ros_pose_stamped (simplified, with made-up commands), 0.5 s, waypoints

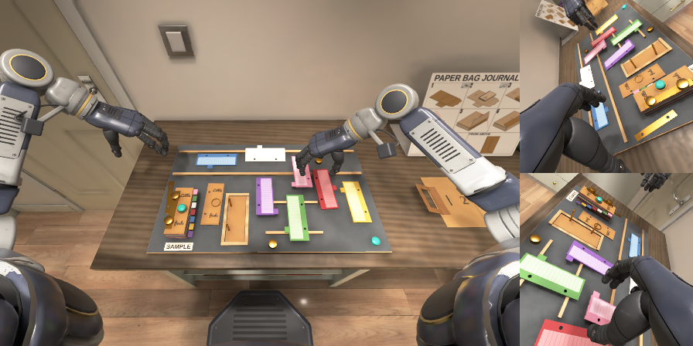R 446 -159 1018, -7 -1 -100, 12 99 -1, 63, tips 15 8 124, 24 86 125, 6 86 125, -10 40 66, -22 39 59. L 472 312 1067, 0 0 -100, -9 100 0, 96, tips 15 12 123, 21 -106 124, 4 -106 125, -13 -107 122, -28 -104 102. Base. Head 0 54. Camera 107 0 1479, 58 0 -81, 0 -100 0
right_pose: {position: {x: 0.4461, y: -0.1586, z: 1.0176}, orientation: {x: -0.061, y: -0.998, z: 0.005, w: 0.036}}
right_gripper: {position: 0.0631}
right_thumb: {thumb_x: 0.0150, thumb_y: 0.0080, thumb_z: 0.1244}
right_index: {index_x: 0.0238, index_y: 0.0859, index_z: 0.1253}
right_middle: {middle_x: 0.0058, middle_y: 0.0863, middle_z: 0.1253}
right_ring: {ring_x: -0.0097, ring_y: 0.0402, ring_z: 0.0659}
right_little: {little_x: -0.0216, little_y: 0.0393, little_z: 0.0594}
left_pose: {position: {x: 0.4722, y: 0.3118, z: 1.0666}, orientation: {x: 0.043, y: -0.999, z: -0.001, w: 0.000}}
left_gripper: {position: 0.0960}
left_thumb: {thumb_x: 0.0151, thumb_y: 0.0120, thumb_z: 0.1231}
left_index: {index_x: 0.0211, index_y: -0.1057, index_z: 0.1242}
left_middle: {middle_x: 0.0040, middle_y: -0.1062, middle_z: 0.1253}
left_ring: {ring_x: -0.0125, ring_y: -0.1069, ring_z: 0.1215}
left_little: {little_x: -0.0281, little_y: -0.1044, little_z: 0.1022}
base: {forward: 0.0000, left: 0.0000, turn_left: 0.000}
head: {pan: -0.001, tilt: 0.944}

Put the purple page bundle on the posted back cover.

right_pose: {position: {x: 0.4415, y: -0.0238, z: 0.9651}, orientation: {x: 0.004, y: -0.998, z: 0.001, w: 0.056}}
right_gripper: {position: 0.0639}
right_thumb: {thumb_x: 0.0151, thumb_y: 0.0074, thumb_z: 0.1244}
right_index: {index_x: 0.0237, index_y: 0.0862, index_z: 0.1253}
right_middle: {middle_x: 0.0058, middle_y: 0.0865, middle_z: 0.1253}
right_ring: {ring_x: -0.0097, ring_y: 0.0402, ring_z: 0.0662}
right_little: {little_x: -0.0214, little_y: 0.0393, little_z: 0.0589}
left_pose: {position: {x: 0.4721, y: 0.3124, z: 1.0661}, orientation: {x: 0.043, y: -0.999, z: -0.001, w: 0.001}}
base: {forward: 0.0000, left: 0.0001, turn_left: 0.000}
